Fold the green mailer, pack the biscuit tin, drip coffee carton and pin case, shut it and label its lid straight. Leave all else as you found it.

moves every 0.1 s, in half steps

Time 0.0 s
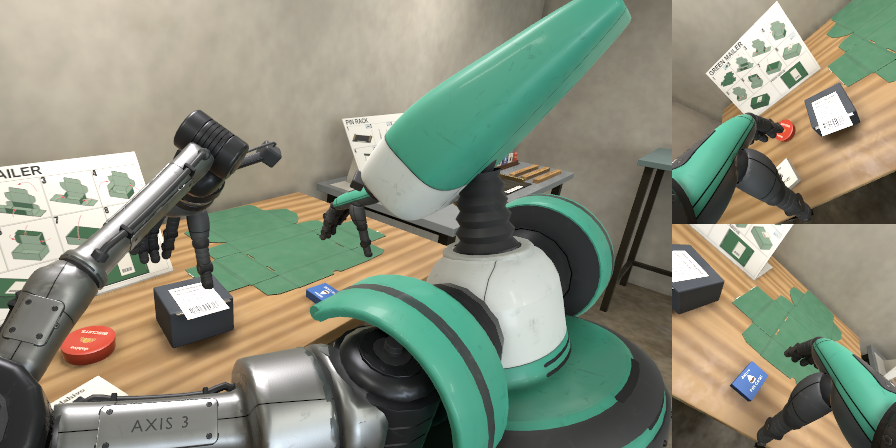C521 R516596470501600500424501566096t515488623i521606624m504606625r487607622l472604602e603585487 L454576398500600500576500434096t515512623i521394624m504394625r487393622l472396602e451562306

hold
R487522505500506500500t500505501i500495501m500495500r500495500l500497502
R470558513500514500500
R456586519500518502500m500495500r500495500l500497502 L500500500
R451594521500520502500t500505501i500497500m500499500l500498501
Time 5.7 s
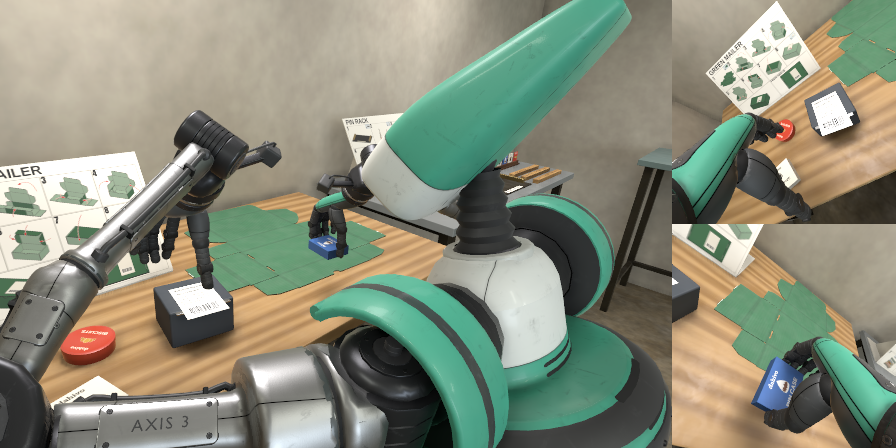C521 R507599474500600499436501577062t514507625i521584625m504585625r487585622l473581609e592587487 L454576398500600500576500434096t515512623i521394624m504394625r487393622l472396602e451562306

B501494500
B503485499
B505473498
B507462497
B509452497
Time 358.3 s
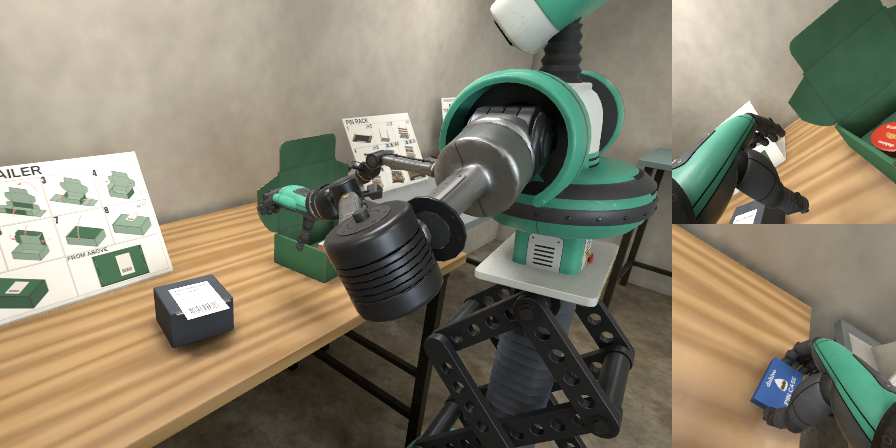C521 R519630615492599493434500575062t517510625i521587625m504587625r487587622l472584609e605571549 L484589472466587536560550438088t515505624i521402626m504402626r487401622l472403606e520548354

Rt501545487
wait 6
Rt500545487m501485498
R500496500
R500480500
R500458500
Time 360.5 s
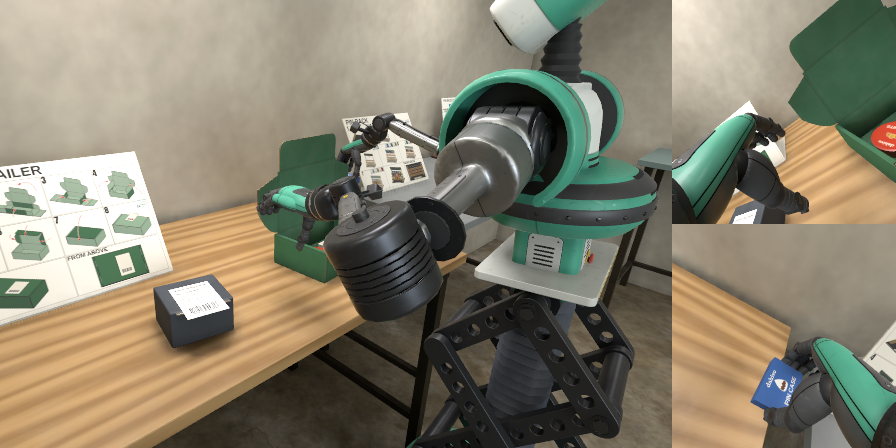C521 R522601615492599493434500575062t516510625i521587625m504587625r487587622l472583609e611568554 L484589472466587536560550438088t515505624i521402626m504402626r487401622l472403606e520548354

R584494433500488500500e607536497
R586492429498488500500t500545487r501493499
R581494424498488498500
R569496417498486498500
R548498409498486498500
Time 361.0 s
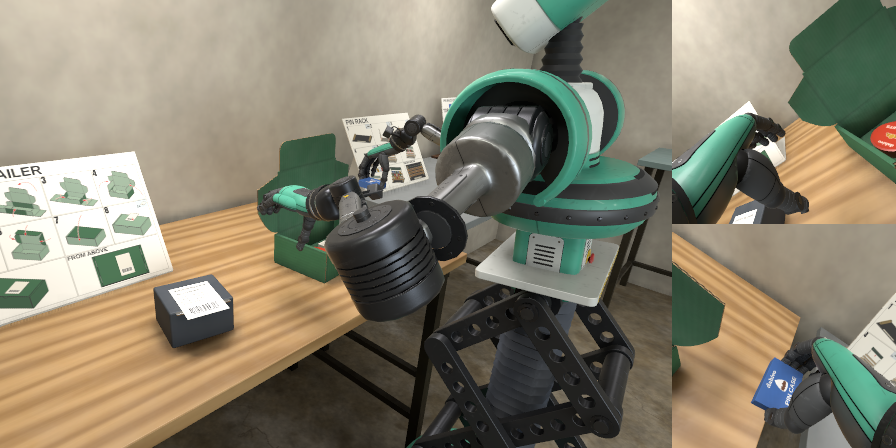C521 R542599596493600494426499568062t515510624i521587625m504587625r488587621l472583609e638576551 L484589472466587536560550438088t515505624i521402626m504402626r487401622l472403606e520548354

R527500400496486500500
R503502394498488500500
R485504394498490500500
R467506396498492498500
R456506401498494498500
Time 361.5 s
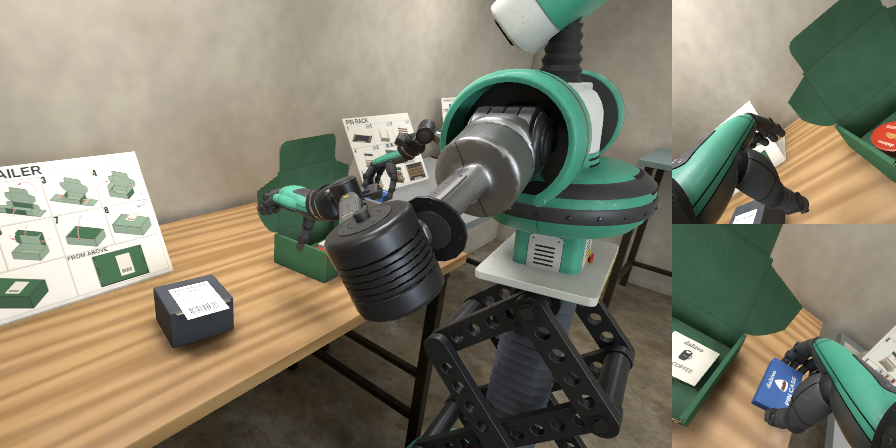C521 R542599570494599492420500560062t514510624i521587625m504587625r488587621l472583609e643580546 L484589472466587536560550438088t515505624i521402626m504402626r487401622l472403606e520548354

R446504406
R439506411
R435506412500498500500
R435508416
R436520423
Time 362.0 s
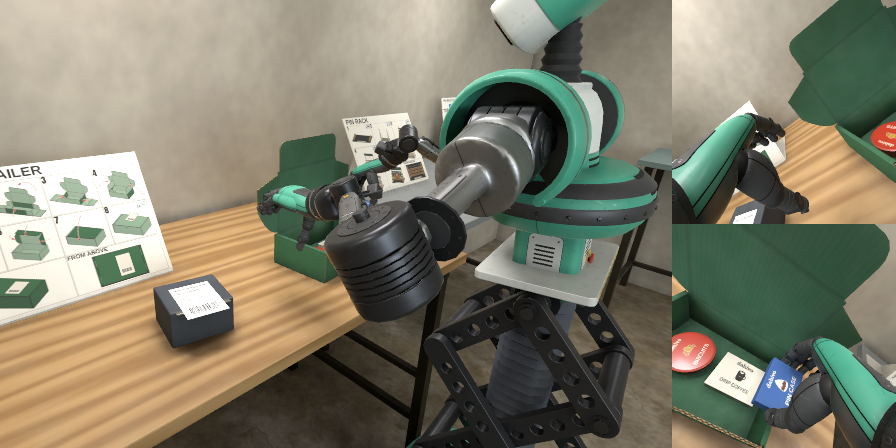C521 R527601547494599492419500559062t514510624i521587625m504587625r488587621l472583609e627585541 L484589472466587536560550438088t515505624i521402626m504402626r487401622l472403606e520548354

R441540435
R456568463t503545487r500492500
R473588491
R487580505
R495558506
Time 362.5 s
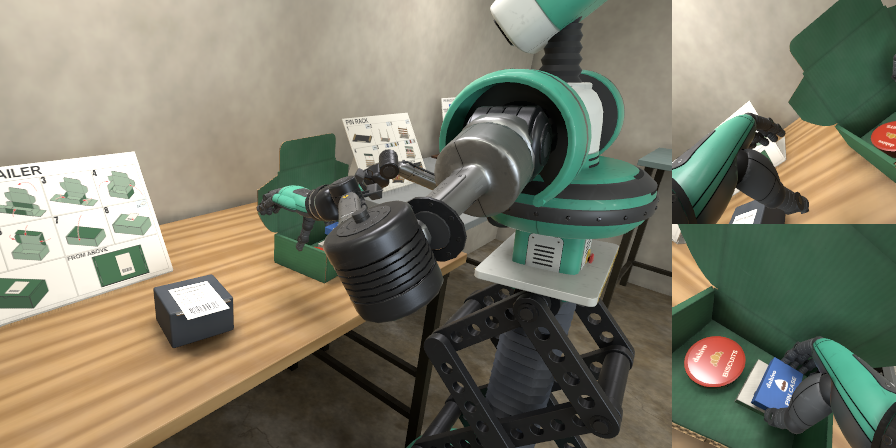C521 R517616539495600492419501559062t515510624i521587625m504587625r487587622l472583609e621589534 L484589472466587536560550438088t515505624i521402626m504402626r487401622l472403606e520548354

R500538504500500502500
R502528502
R502516502
hold
hold
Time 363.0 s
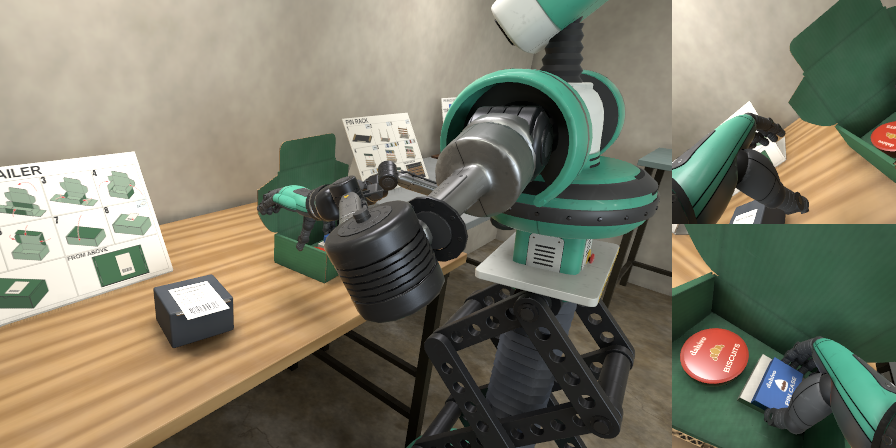C521 R516623539494599492419500558062t515510624i521587625m504587625r487587622l472583609e622590533 L484589471465587536560550438088t515505624i521402626m504402626r487401622l472403606e520548354

hold
Rt501524496i499486499m500492499r500496500
Rt500501500i500500501m500500501r500500501
R502506500t500499500i500501500m500501500r500501500l500501500
Rt500499500i500502500m500502500r500502500l500502500
Rt500499500i500502500m500502500r500502500l500503500
Rt500499500i500502500m500502500r500503500
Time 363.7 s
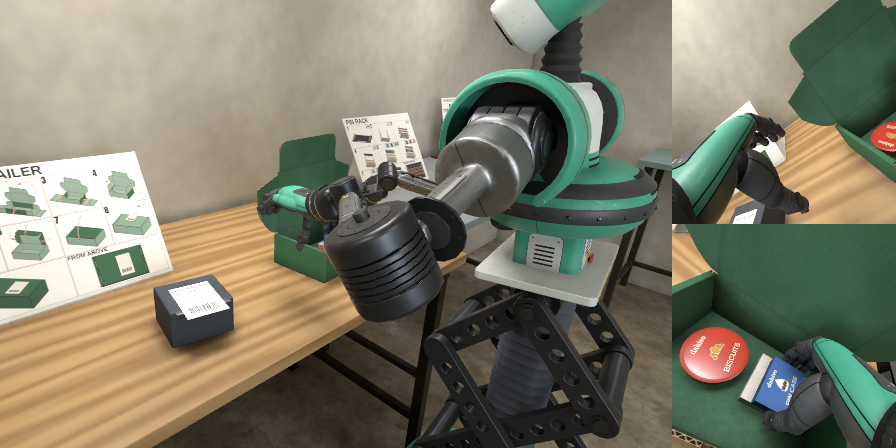C521 R516624539494599492419500558069t515506624i521590625m504589626r487589622l472585609e623590533 L484589472466587536560550438088t515505624i521402626m504402626r487401622l472403606e520548354

Rt500491500i500508500m500508500r500508500l500507499
Rt500491500i500509500m500510500r500509500l500509498
Rt500494500i500506500m500507500r500506500
Rt500499500i500499500m500501500r500501500l500504498
Rt500502500i500496500m500497499r500497500
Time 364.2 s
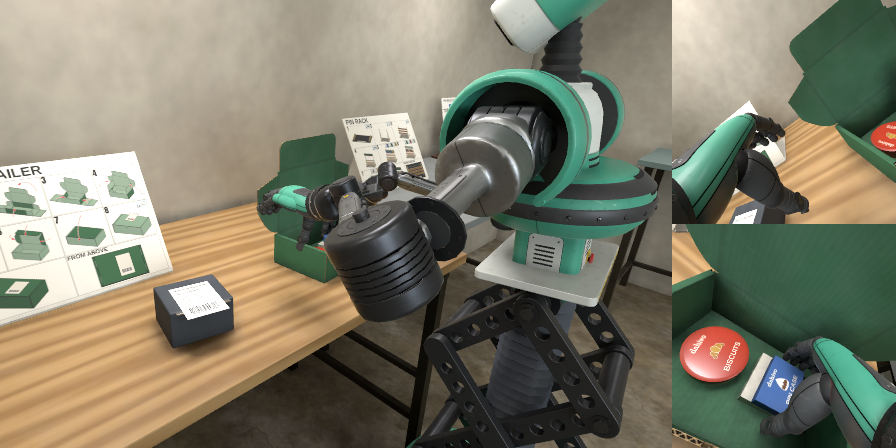C521 R516624539494599491419500558085t515498624i521598626m504599626r487598622l472594607e623590533 L484589472466587536560550438088t515505624i521402626m504402626r487401622l472403606e520548354

Rm500496500
Rm500497500
R500500500
hold
hold
R500486500
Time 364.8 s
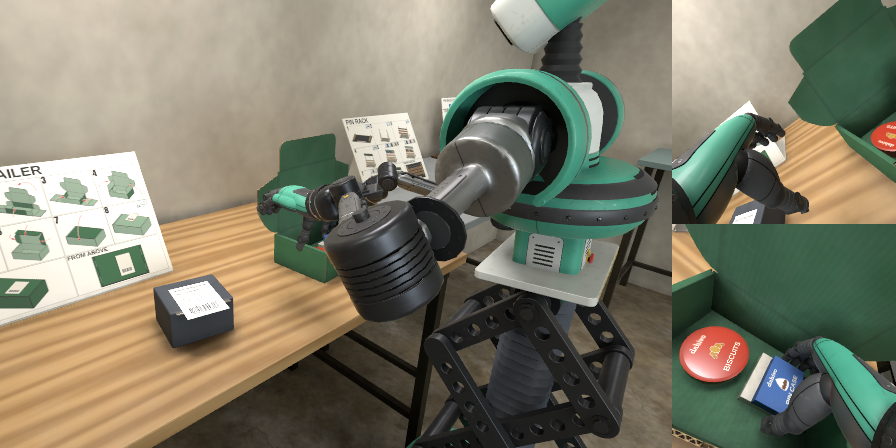C521 R516624539494599491419500558080t515499624i521594626m504594626r487595622l473592608e623590533 L484589472466587536560550438088t515505624i521402626m504402626r487401622l472403606e520548354

R500464500
R502440498
R509426495
R523418496504500502500
R542414503511500505500e523488525
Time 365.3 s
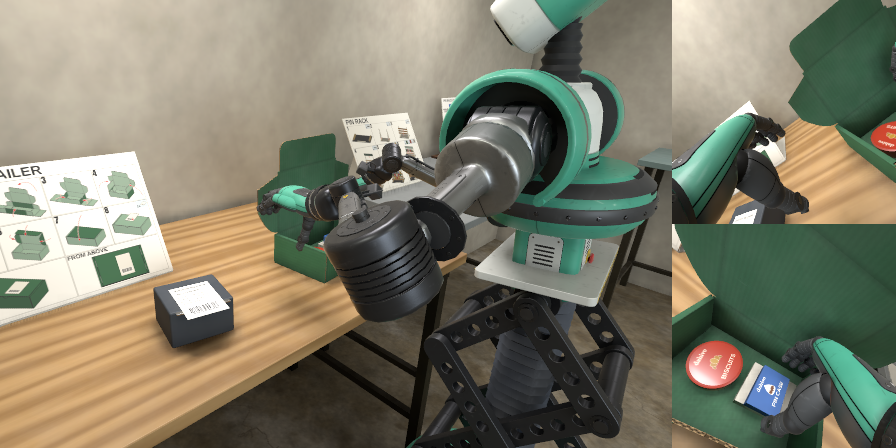C521 R518609539493599492419499559080t515499624i521595626m504594626r487595622l473592608e621589535 L484589472466587536560550438088t515505624i521402626m504402626r487401622l472403606e520548354

R565422517519502512500e555486530
R581440531524502517500
R584456541528500521500
R577462551527498525500
R566466555525496529500
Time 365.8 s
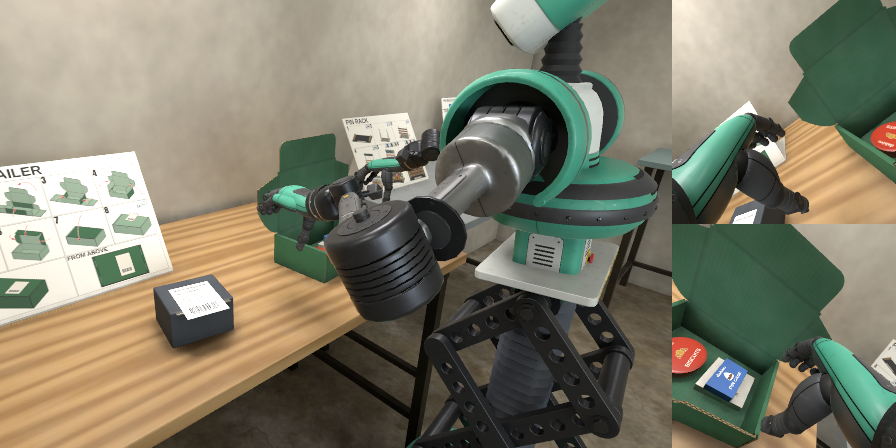C521 R536593548477596514422473556080t515499624i521595626m504594626r487595622l473592608e644584541 L484589472466587536560550438088t515505624i521402626m504402626r487401622l472403606e520548354

R556472560523494531500
R549474564523494531500
R545474565523492533500
R533480550517492526500
R517492526
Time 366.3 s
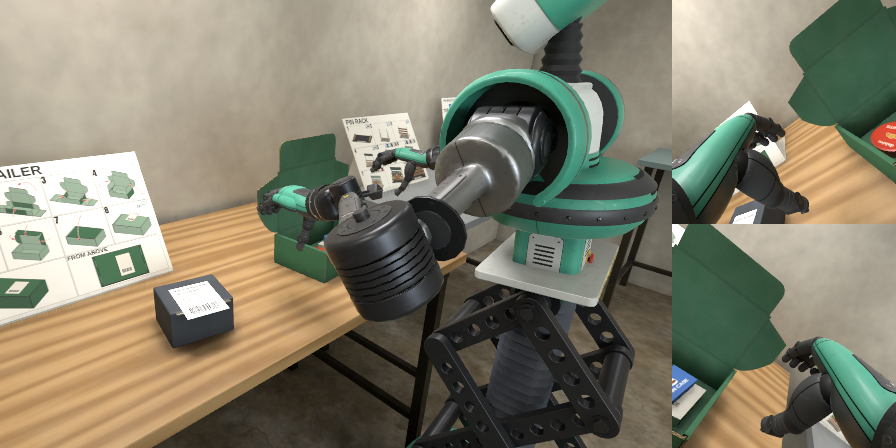C521 R547586563452583529429444543080t515499624i521595626m504594626r487595622l473592608e672571539 L484589472466587536560550438088t515505624i521402626m504402626r487401622l472403606e520548354

hold
hold
hold
R502494500e498510486 L500492500e506506499
R502478500e490524461 L502478500e524522499
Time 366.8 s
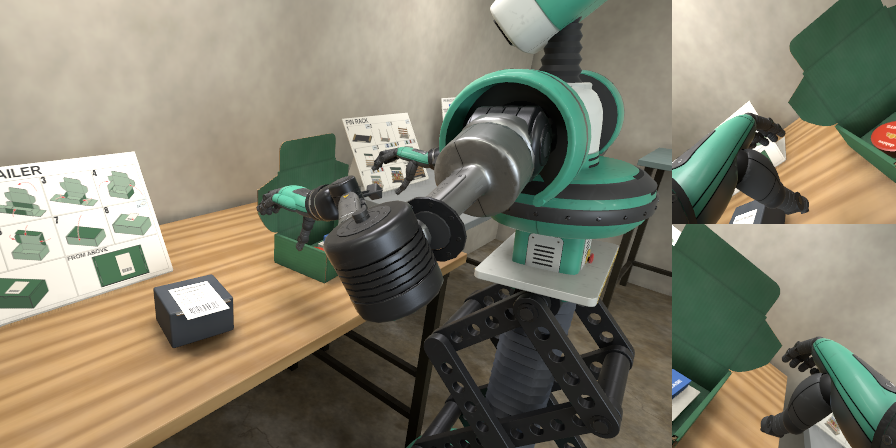C521 R548585564451582529429443542080t515499624i521595626m504594626r487595622l473592608e673571538 L484589472466587536560550438088t515505624i521402626m504402626r487401622l472403606e520548354

R500464498502500502500e484528442 L502464500500500502500e546540501
R498462498e480520440 L500462498e562554507
R500474498500500500500e478518445 L498474498e567564515
R500490500e480520458 L498492500e558562518
Re488516477 Le533542512
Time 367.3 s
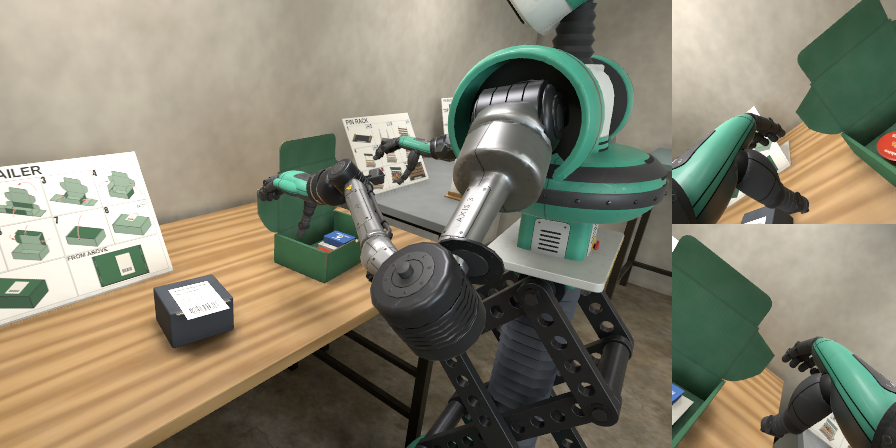C521 R548578564451582530430443542080t515499624i521595626m504594626r487595622l473592608e668577524 L484582471465587536560550438088t515505624i521402626m504402626r487401622l472403606e534561356

hold
L500498500
R500498500
B499499500
B493494501
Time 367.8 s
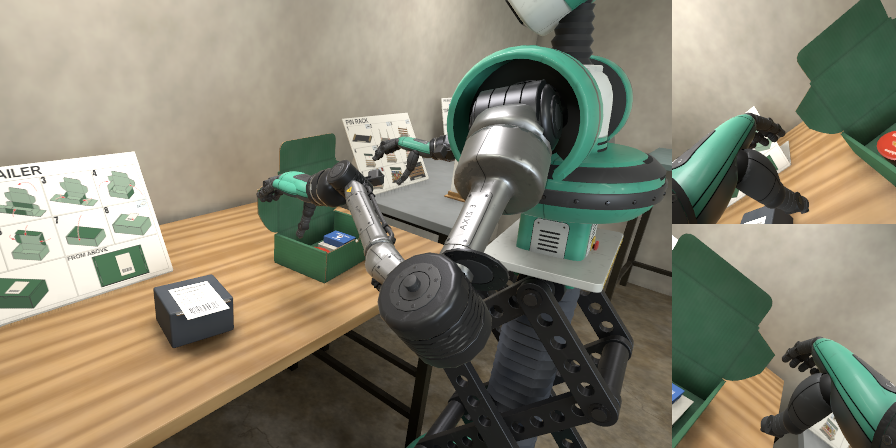C521 R548579564451582530430443542080t515499624i521595626m504594626r487595622l473592608e668578523 L484582472465587536560550438088t515505624i521402626m504402626r487401622l472403606e536563357

B484486502
B477479504
B474476504
B477479503
B485486502
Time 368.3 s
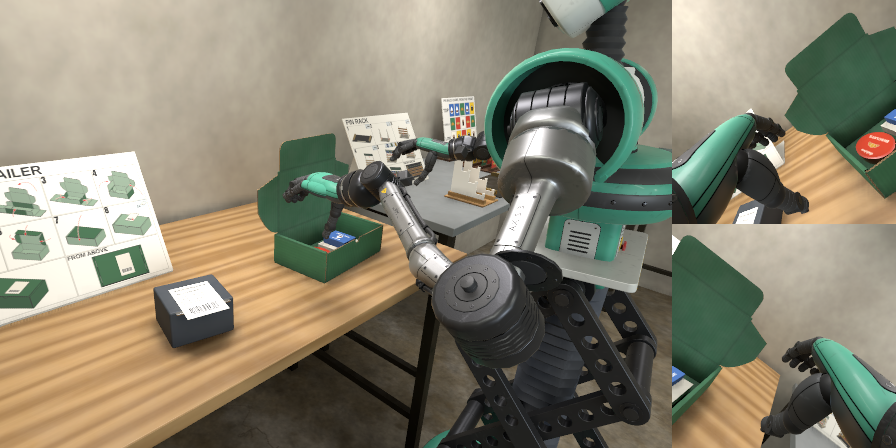C521 R562578565450582529430442542080t515499624i521595626m504594626r487595622l473592608e681578526 L499581472464586536560550438088t515505624i521402626m504402626r487401622l472403606e551563357

hold
hold
hold
hold
hold
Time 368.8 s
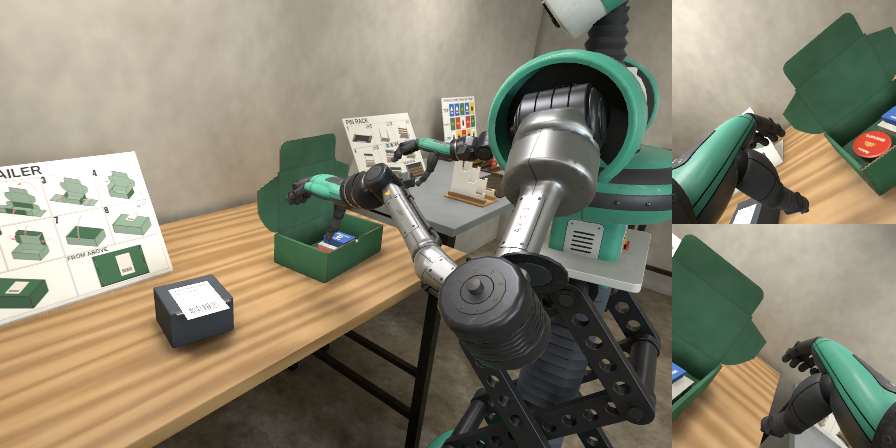C521 R561579565451582529429443541080t515499624i521595626m504594626r487595622l473592608e682578526 L499582472465587536561550438088t515505624i521402626m504402626r487401622l472403606e553563357

hold
hold
hold
hold
hold
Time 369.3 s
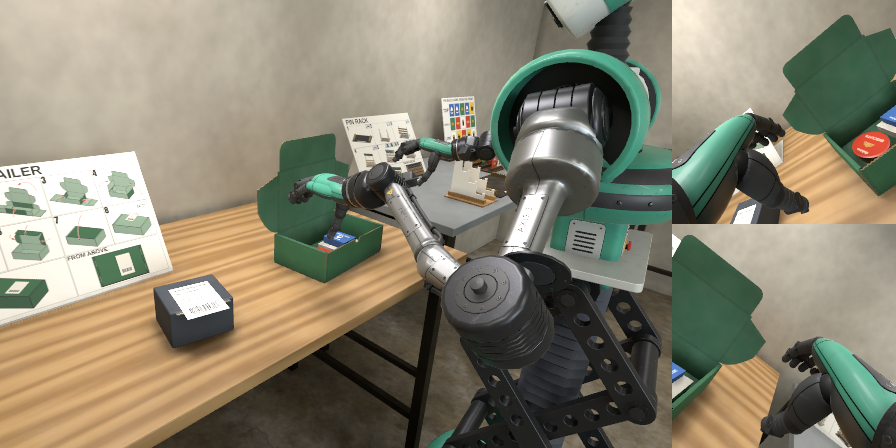C521 R562579565451582529429443541080t515499624i521595626m504594626r487595622l473592608e683578526 L499582472465587536561550438088t515505624i521402626m504402626r487401622l472403606e553563357

R487496511486500500500t500503500i500498500m500498500r500499500l500497501 L481494510505498487500t500498500i500501500m500502500r500501500l500503501
R470494521470500501500t500509500i500493500m500493500r500493500l500494501 L460490520511496473500t500492500i500507500m500507500r500507500l500507503
R459492528462502500500t500512500i500489500m500488500r500489500l500495501 L445486526514494465500t500488500i500511500m500511500r500511500l500512503
R459492528462502500500t500502500i500499500m500500499r500494500l499501500 L445488526514494465500t500489500i500510500m500511500r500511500l500506501
R461490526462502500500t500512500i500494500m500497499r500494500l499501499 L447486524514494467500t500490500i500510500m500510500r500510500l500505500
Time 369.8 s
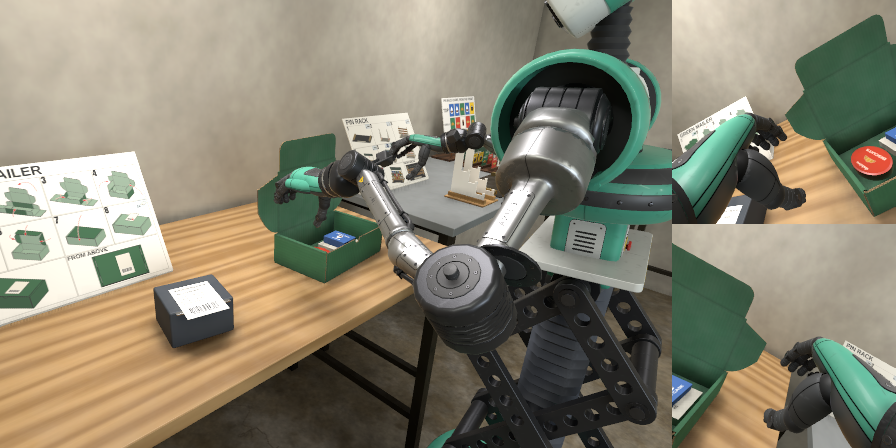C521 R555578569450586510430454555062t515509624i521586626m504586626r487586622l474584611e673578535 L491580477482589542573541445067t515494624i521412626m504412626r487411622l473414609e544563363

R463490526462500502500t500501500i500498500m500497500r500499500l499505499 L451486523514494467500t500490500i500504500m500503500r500505500l499500500
R463490526462500502500t500503500m500495500r500496500l500500499 L451484523516494466500t499500500i500500499m500502500r500501500l500501500
R463492528462502502500t500500499m500499500l500499499 L449486525516494466500t500499500i500501500m500502500r500502500l500501500
R461492528464502500500t501517498i500492500m500497500l500496500 L447488524514496467500t501484498i500510499m500507499
R461494526464502500500t499500500i500498500m500498500l499504499 L447488524514494467500t500499500i500502500m500502500
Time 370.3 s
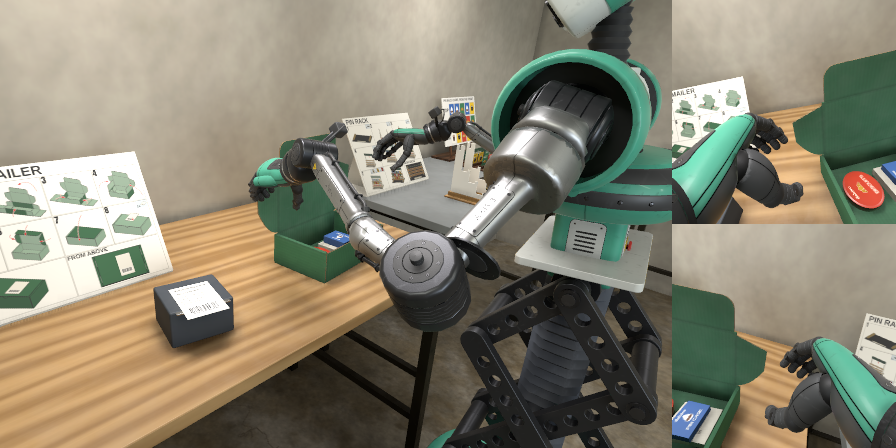C521 R545576575449584481431474568053t515515624i521583626m504584625r487582622l474582611e660576543 L479577483507585553585523453053t515486624i521418625m504418625r487417622l473416609e535563374

R461492526464502502500t500497501l499502499 L447486524514494467500
R459492528462502502500l499503499 L449488527514494467500i500496500
R449494527464502500500t500496500l500500499 L446488536514494467500
R439496524466502500500l500500499 L446492549513494471500
R430504511478502502500l499503498 L459502560508496483500
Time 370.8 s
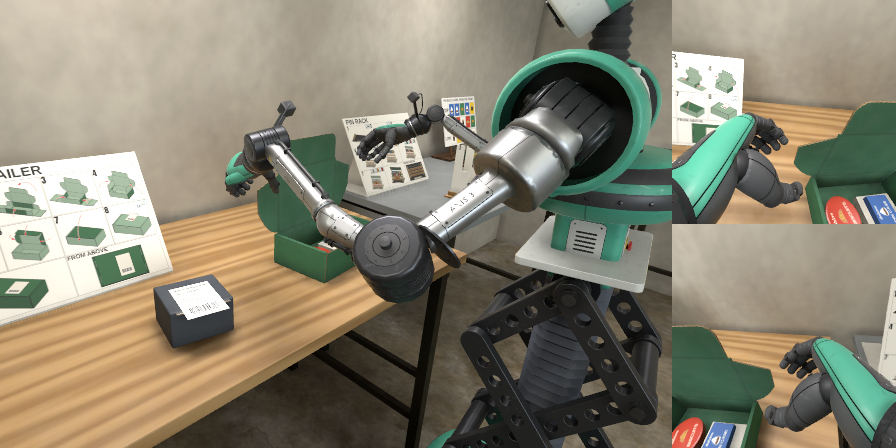C521 R533575581448573455433497574055t515512624i521582626m504582625r487582622l474581611e643573548 L466573493527573563591502458055t515488625i521418625m504419626r487418622l473416609e528564390

R430516494l499504498 L481516564
R444528482l499504498 L500528556502498500500
R460534476l499504498 L511534543
R471538473l499504498 L516538536
R475536475500500500500l499504498 L517534532
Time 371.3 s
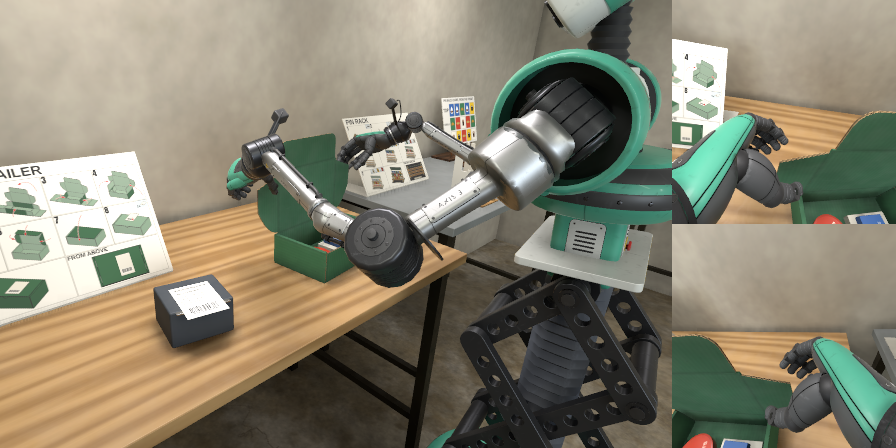C521 R520581577448571453433500574055t515512624i521582626m504582625r487582622l474581611e632574545 L465580505529571565591500459055t515488625i521418625m504419626r487418622l473416609e527566402

R484524484l499504498 L512524521
R494510495l499503498
R500502498l499503498 L500500500
Rl499503498
Rl499504498
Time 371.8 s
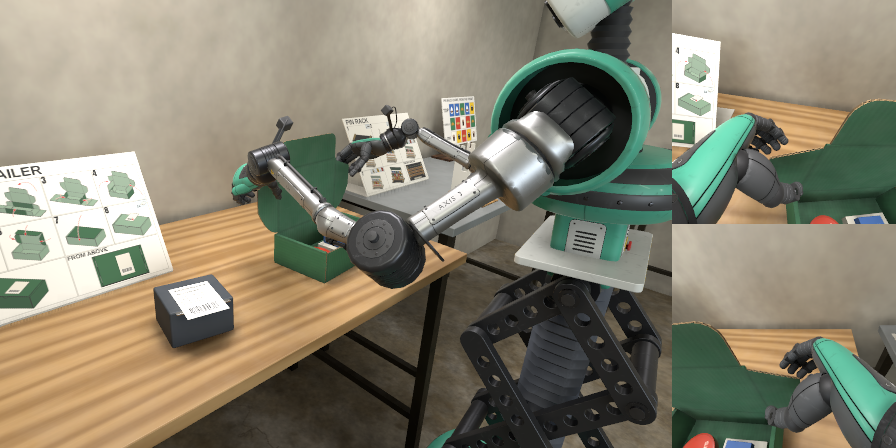C521 R517585575448571452433500574055t515512624i521582626m504582625r487582622l474581611e631575544 L467584509529571565591500460055t515488625i521418625m504419626r487418622l473416609e528568403

Rl499504498
Rt500505500i500495500m500495500r500495500l499505498 Lt500495500i500505501m500505500r500505500l500505500
Rl499505498
Rt500505500i500495500m500495500r500495500l499505498 Lt500495500i500505500m500506500r500505500l500505500
Rt500504500i500494500m500495500r500494499l499504498 Lt500496500i500506500m500506500r500505500l500505500
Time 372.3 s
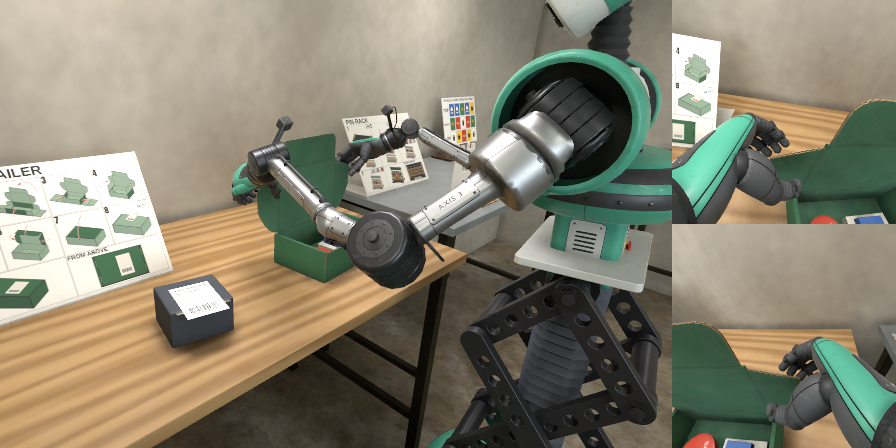C521 R517585575448571452433500574045t515517624i521577626m504577625r487577622l473582611e631575544 L466584509529571565591500460044t515483625i521424626m504424626r487423622l473421609e528568403

Rt500504500i500494500m500495500r500494499l499504498 Lt500496500i500507500m500506500r500505500l500505500
Rt500504500i500494500m500495500r500494500l499508498 Lt500496500m500506500r500506500l500505500
Rt500504500i500494500m500495500r500495500 Lt500495500i500507500m500506500r500506500l500505500
Rt500504500i500494500m500495500r500496500 Lt500495500i500507500m500506500r500506500l500505500
Rt500504500i500494500m500495500r500495500 Lt500495500i500507500m500506500r500506500l500505500
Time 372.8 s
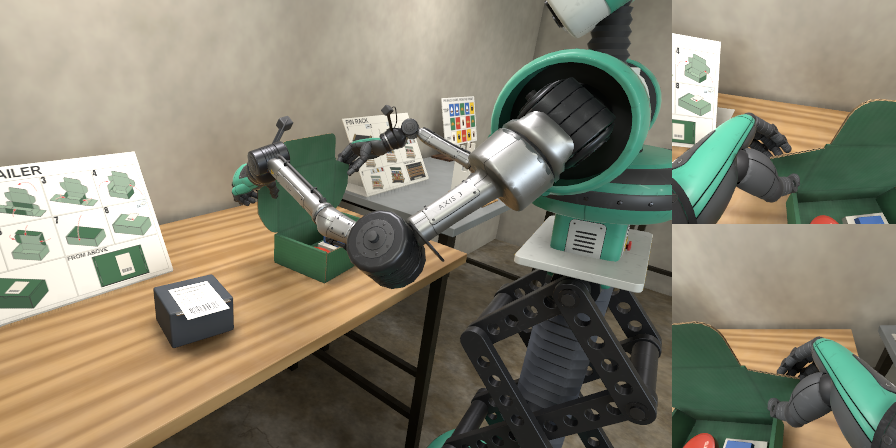C521 R517585575448571452433500574032t515522624i521568626m504570625r487569621l472590609e631575544 L466584509529571565591500460030t515478625i521433626m504433626r487431622l473428609e528568403

Rt500504500i500494500m500495500r500495500 Lt500495500i500507500m500506500r500506500l500505500
Rt500504500i500494500m500495500r500495500 Lt500495500i500507500m500506500r500506500l500505500
Rt500504500i500494500m500495500r500495500 Lt500494500i500507500m500506500r500506500l500505500
Rt500504500i500494500m500495500r500495500 Lt500494500i500507500m500506500r500506500l500505500
Rt500504500i500494500m500495500r500495500 Lt500494499i500507499m500506499r500506500l500505500
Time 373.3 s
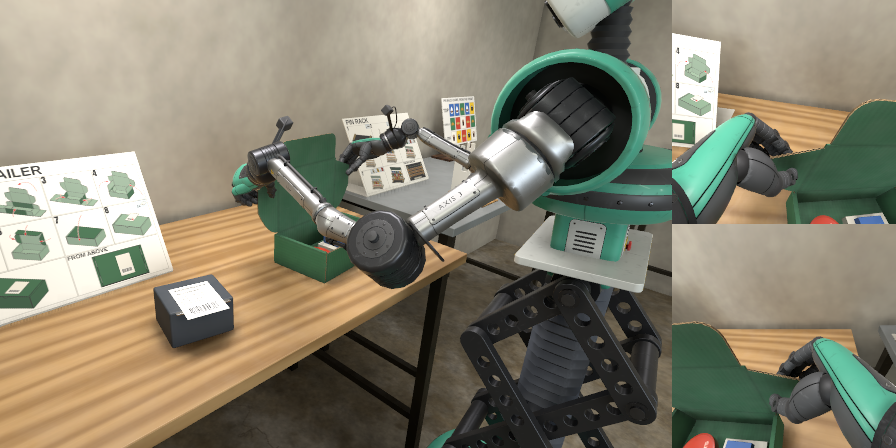C521 R517585575448571452433500574017t515528624i521558626m504561625r488562622l472590609e631575544 L466584509529571565591500460011t515469625i521444626m504443626r487441622l473437609e528568403

Rt500504500i500493500m500495500r500495500 Lt500494499i500507499m500506499r500506500l500505500
Rt500504500i500493500m500495500r500495500 Lt500495500m500506500r500506499l500505500
Rt500504500m500495500r500495500 Lt500496500m500504500r500506499l500505500
Rt499504500m500495500r500494500 Lt501494498i500503498m500501499r500502499l500507500
Rt499504500m500495500r500494500 Lt503477491i499511495m500504497r501504499l500509500
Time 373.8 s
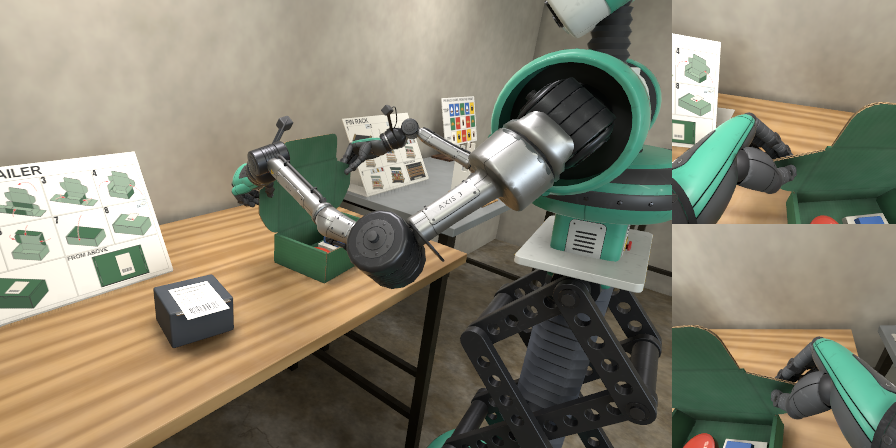C521 R517585575448571452433500574004t515534624i521551626m504554625r487555622l472590609e631575544 L466584509529571565591500459001t515465624i521451625m504448625r487446622l473445609e528568403

Rt500504500m500496500 Lt505463480i498518490m501508494r501506498
Rt500505500r500500499 Lt506461477i498521489m501510494r501507497
Rt501508498i500493498m500498499r500497499 Lt506462478i498523489m501512494r501507497
Rt503523490i499484493m500494496r501496498l501499500 Li497523488r501507497
Rt505536479i497476488m500489493r501494497l501498501
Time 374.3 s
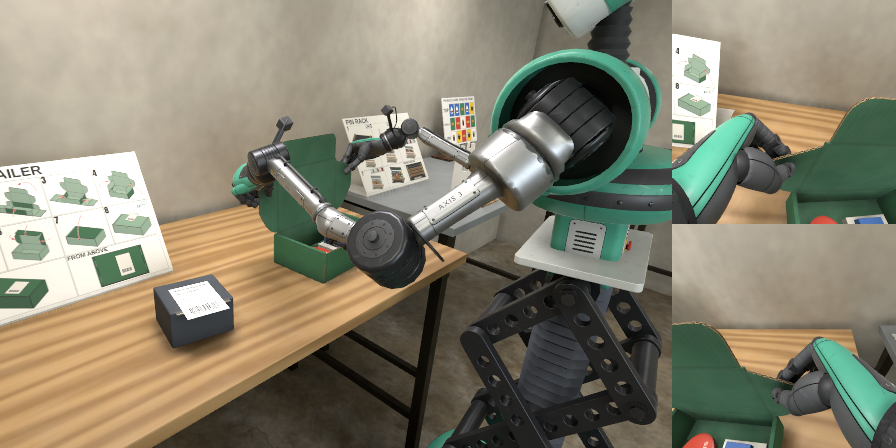C521 R517585575448571452433500574000t515537625i520550625m504551625r487552622l472590609e631575544 L466584509529571565591500459000t515462623i521451625m504449625r487447622l473451609e528568403

Rt506540476i498475487m501489493r501493497
Ri501475487m501489494r501495498l500498501
hold
Rr501495498
Rl501500500
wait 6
Rt504538477m503489493
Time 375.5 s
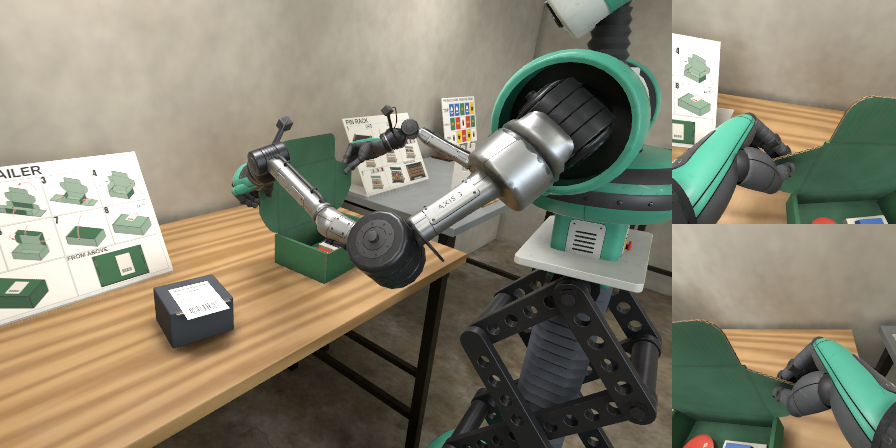C521 R517585575448571452433500574000t515538624i521549625m502550624r488551621l472588610e631575544 L466584509529571565591500459000t516462623i521451625m504450625r487448622l473451609e528568403

R502498498500510500500 L502498498498492500500t505462478i497523487m501509495
R505498494500524500500 L506500497498476500500
R509498491500536500500m499490494 L511500495500464500500
R509498491498540500500 L513498493500460498500
R509500489498540500500 L513500495500460498500
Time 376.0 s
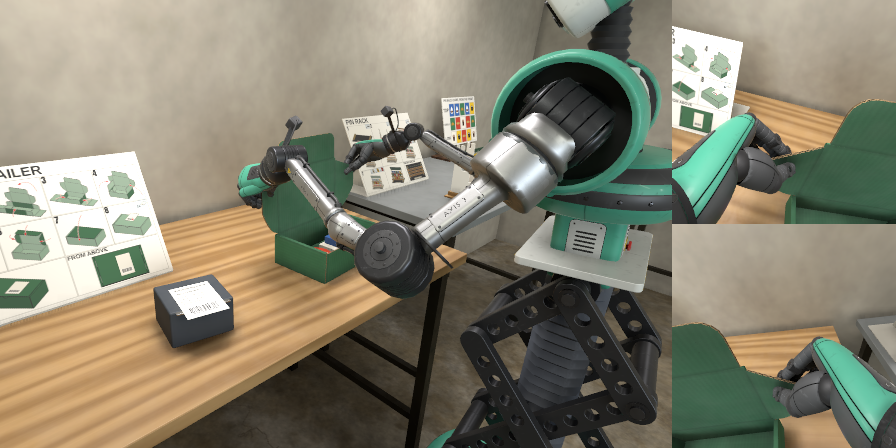C521 R518585574440571463447500585000t515538623i521549625m505550624r488551622l472588610e634579539 L467584508517571568597500476000t515462623i521451625m505449625r487448622l473451609e532571402

R507500487498540500500 L515500496500460500500
R510502485500540500500 L519500496500460500500e529526513
R512502483500540500500 L519500494500458500500e528526519
R510502479498540500500m503489494e489518457 L523500496500460500500
R511502475498540500500e491512469 L528500499500460498500r502509496
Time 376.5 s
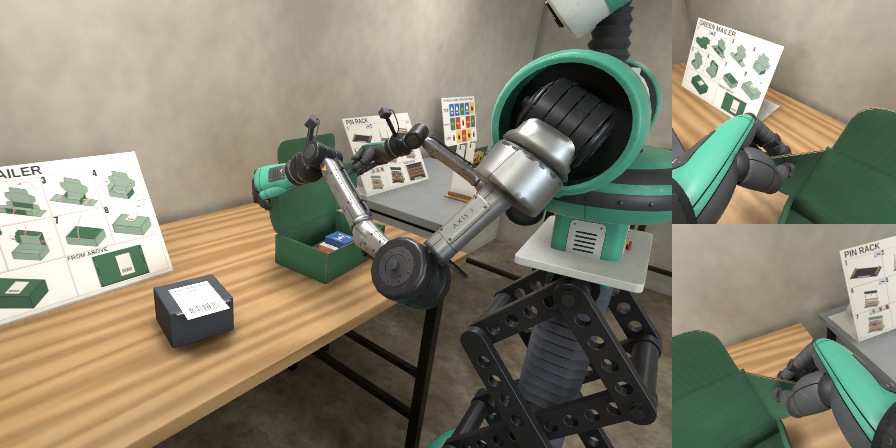C521 R520585571430571488482500598000t515538623i521549625m504551624r488552622l472588610e632585527 L471584507490571570599500514000t515462623i521452625m505449625r487446622l473451609e539578406

R507502471498536500500e492506483 L532500503500464498500
R504502466498532500500m496491496e491502491 L533500508500466498500
R500502464498528500500e486498498 L533498512502472500500
R496502461498524500500e484494502 L532498518502476500500t506463479r500507497
R490502463500518500500t505538478i497474486m501489494e483490508 L530500521500482500500
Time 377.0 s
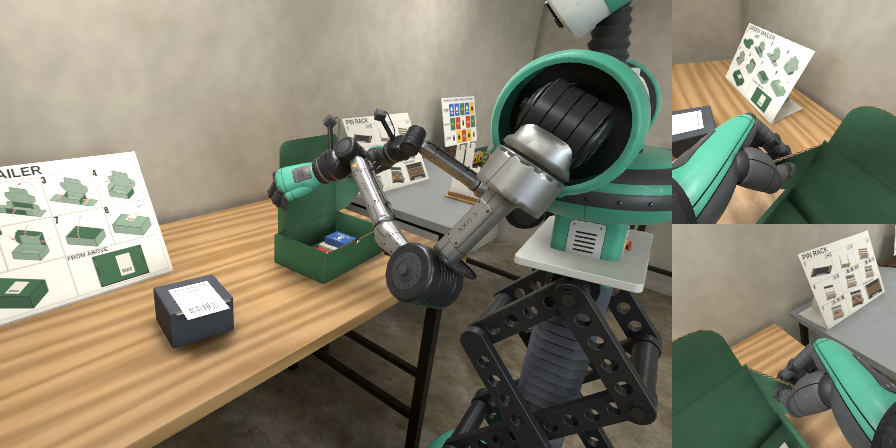C521 R522585564430571508511500599000t515538623i521550625m503550625r488550621l472588610e630585525 L478584508471571564591500541000t516462623i521450625m505450624r488450621l473451609e546583414

R484502464500510498500e480486514 L527498527500490498500i497526485r500503498
R486506466502504502500e491492511 L529502525504496502500
R494512465505500511500i497472485m502492496e510504499 L532506518509500509500
R506520464510498517500e534520480 L537514508514502518500t502464479i497527485m500507496
R516528464515496526500e556526470 L540522498520504524500
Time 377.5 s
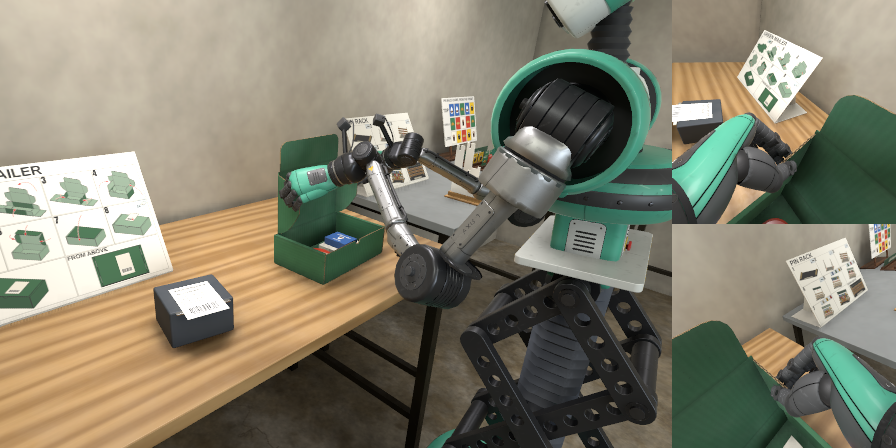C521 R522585558426565518520495598000t519538624i521552626m506549624r489546620l473588610e631585526 L483584509460565564587505550000t518461623i521447626m505450624r488453619l473451609e550585415

R520534464519496528500t503539477i497473486m499491494r500499500 L543528495521506528500
R520538466521494528500 L541532492519506528500t501466480
R518540468520494522500 L539534494515506526500
R517544472519496514500 L537536496510506521500
R515548473517498510500 L534540498504504521500
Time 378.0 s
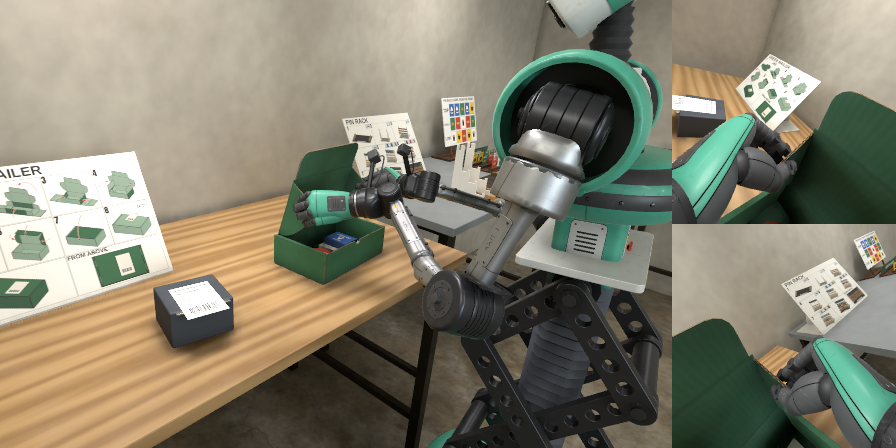C521 R529590552415543530524481595000t519539623i521553626m502548623r489545619l473588610e646590520 L491590504445543572583518552000t519460623i521446626m504450624r488453619l473451609e560589403

R515552477515500508500 L530542497502502518500t500466481m500507497
R512554481515500506500 L526546499502502518500
R511556487515502506500e510500497 L522548500502500516500e507500489
R509558489513502505500 L520550500500500516500t499466480i497530484m501504497
R509556489513504505500 L516548500500498516500
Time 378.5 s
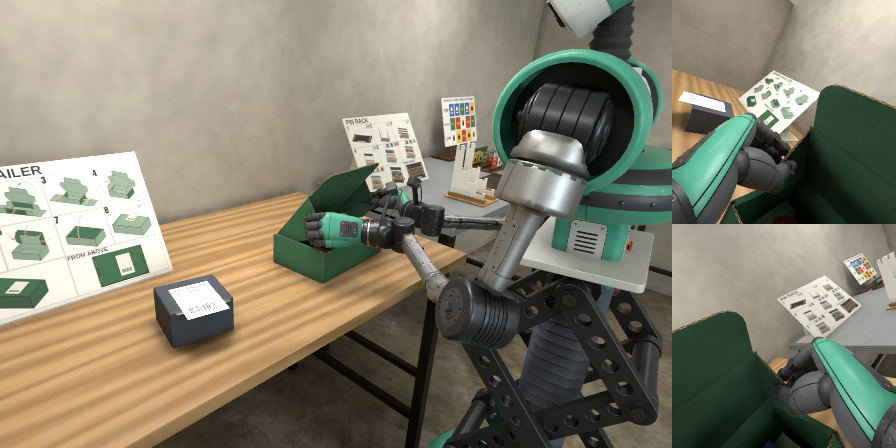C521 R534598549413531538529470591000t520540623i522554627m502548623r489545619l473588610e650590517 L496598501437531571577529556000t519461623i521446626m504452624r488453619l473451609e564590399

R505546490512502503500 L514538500500498514500i497531483m501503498
R501528494506500501500t501536478i496470485m502493496r500499500 L508522503t499466481i497532482
R496516498
hold
hold
Rt499520491i498484494m502496498 Lt498481492i499517493m500502499
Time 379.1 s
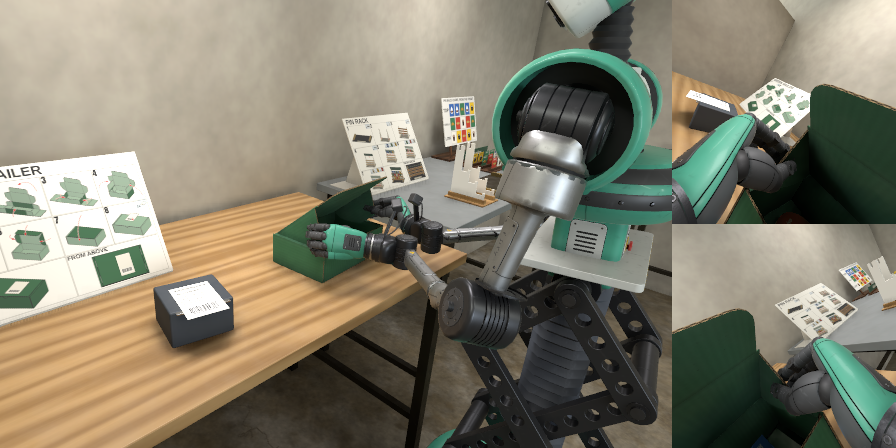C521 R535604548413523543533465588000t520541623i522554627m502547623r489544619l473588610e650591516 L497603499432524569573535559000t518461623i521447626m505452624r488453619l473451609e565590400

Rt500499500i500501500m500499500 Lt500499500i500501500m500501500
Rm500501500r500501500l500501500 Lt500501500i499499500m500499500r500499500l500499500
Rt499498500i500501500m499502500r500502500l500502499 Lt497501499m500497500r500498500l500498500
Rt499498500i499500500m499503500r500503500l500503499 Lt498501499i498498500m500496500r500497500l500497500
Rt499497500i499501500m499503500r500504500 Lt499502499i499499499m500496500r500496500l500496500
